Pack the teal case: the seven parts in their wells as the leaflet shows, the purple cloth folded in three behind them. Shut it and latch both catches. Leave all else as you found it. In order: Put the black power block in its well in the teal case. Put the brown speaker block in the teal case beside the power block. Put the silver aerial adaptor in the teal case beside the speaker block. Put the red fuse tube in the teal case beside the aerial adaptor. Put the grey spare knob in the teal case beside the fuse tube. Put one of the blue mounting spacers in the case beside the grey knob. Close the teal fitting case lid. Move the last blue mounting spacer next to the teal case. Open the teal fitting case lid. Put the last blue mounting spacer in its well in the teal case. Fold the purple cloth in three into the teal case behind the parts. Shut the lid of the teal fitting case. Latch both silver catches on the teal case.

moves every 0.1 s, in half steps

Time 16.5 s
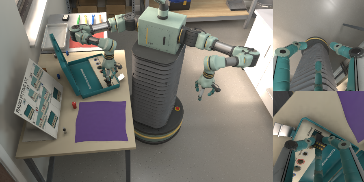C547 R460791554495598483410488457021t500483646i516509647m484509647e407739606 L601770500500600500451500413064t500540647i534480647m466480647e664724530

R502506504500500503500
R502510504
R502512504
R500512503
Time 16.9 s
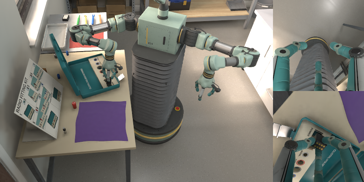C547 R460793554494598484410487457021t500483646i516509647m484509647e407740605 L601770500500600500451500413064t500540647i534480647m466480647e664724530

R500512503
R499512501
R500514503
R500514503
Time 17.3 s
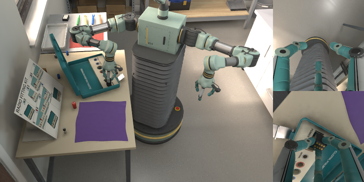C547 R460796554494598484410487457021t500483646i516509647m484509647e407742606 L601770500500600500451500413064t500540647i534480647m466480647e664724530

R500510503
R500508503
R500504506
R502504510
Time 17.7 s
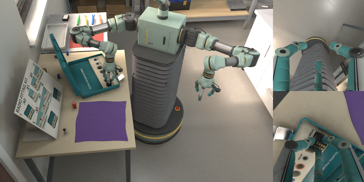C547 R460797555494598484410487457021t500483646i516509647m484509647e407743606 L601770500500600500451500413064t500540647i535480647m466480647e664724530

R504502514
R505502515
R504502514
R502504510
